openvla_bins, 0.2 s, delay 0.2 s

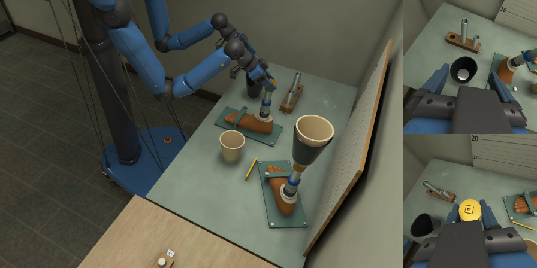R 280 -204 1218, 72 46 52, 1 74 -67, 47. L 230 -355 1417, 68 63 38, -30 70 -65, 94. Base. Camera 1044, 0 -67 -74

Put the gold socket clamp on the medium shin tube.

107 124 120 128 128 128 254 135 125 147 116 111 112 97 128 128 128
